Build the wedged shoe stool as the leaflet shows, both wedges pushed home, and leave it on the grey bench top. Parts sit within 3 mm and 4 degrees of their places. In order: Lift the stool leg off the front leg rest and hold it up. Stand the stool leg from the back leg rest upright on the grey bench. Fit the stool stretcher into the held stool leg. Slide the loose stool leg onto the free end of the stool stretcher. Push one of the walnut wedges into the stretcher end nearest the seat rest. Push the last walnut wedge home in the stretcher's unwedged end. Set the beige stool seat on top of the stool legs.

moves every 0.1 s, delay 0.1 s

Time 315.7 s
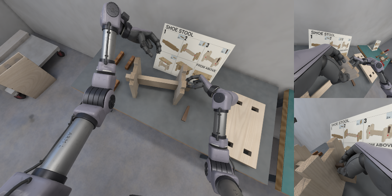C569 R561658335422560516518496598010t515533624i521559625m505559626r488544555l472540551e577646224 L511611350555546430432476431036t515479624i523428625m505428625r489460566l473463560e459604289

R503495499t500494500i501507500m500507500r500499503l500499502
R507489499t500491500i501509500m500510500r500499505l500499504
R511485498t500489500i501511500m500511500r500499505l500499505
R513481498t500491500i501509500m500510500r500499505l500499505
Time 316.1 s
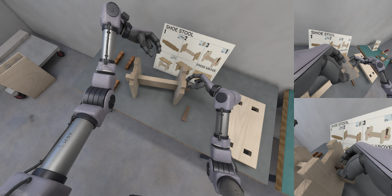C569 R563655335422560516518496598025t515527624i522567625m505567626r488542559l473539553e578645224 L511610350555546430432476431036t515479624i523428625m505428625r489460566l473463560e459604289

R514480497r500499505l500499504
R512483498r500499504l500499503
R508488499r500499503l500499502
R504493499r500499502
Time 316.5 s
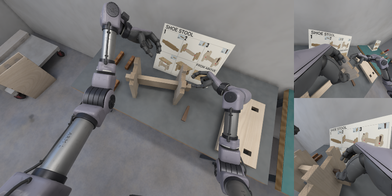C569 R568648334422561516518496598040t515520624i523574625m505575626r489541565l473538558e585643224 L511610350555546430432476431036t515479624i523428625m505428625r489460566l473463560e459604289

Rl500500501
hold
R500501500
hold
hold
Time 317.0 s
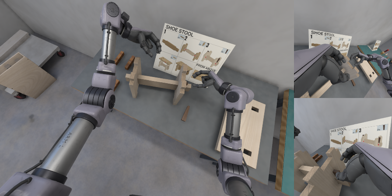C569 R568647333422560516518496598040t515519624i523574625m505575626r489540566l473538560e587642224 L511611350555546430432476431036t515479624i523428625m505428625r489460566l473463560e459604289

B502496500
B508485500
B516471500
B521462501
B522461501
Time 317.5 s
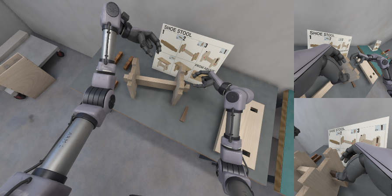C569 R568647333422560516518497598040t515519624i523574625m505575626r489540566l473538560e587642224 L510611350555546430432476431036t515479624i523428625m505428625r489460566l473463560e459604289

B516471500
B508487500
hold
hold
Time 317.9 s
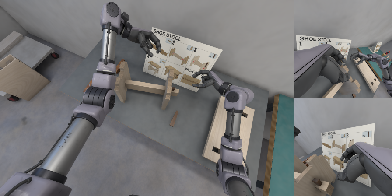C569 R569647334422561516518496598040t515519624i523574625m505575626r489540566l473538560e586642224 L511610351555546430432476431036t515479624i523428625m505428625r489460566l473463560e458604289

hold
hold
hold
hold
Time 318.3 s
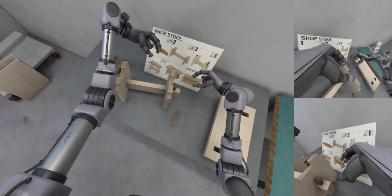C569 R569647333422560516518496598040t515519624i523574625m505575626r489540566l473538560e587642224 L511610350555546430432476431036t515479624i523428625m505428625r489460566l473463560e459604289

R500501496501498498500t500499500i500502500m500501500 L498500500501500499500t500498500i500502500m500501500
R500503492502496497500t500497500i500504500m500503500 L497501499503500498500t500496500
R499505486503493494500 L495502498506500497500t501492498i500504499m500504499r500500498l500500498
R497507481504490492500 L493503497508501496500t500499500i500501500m500500501r500500501l500499500
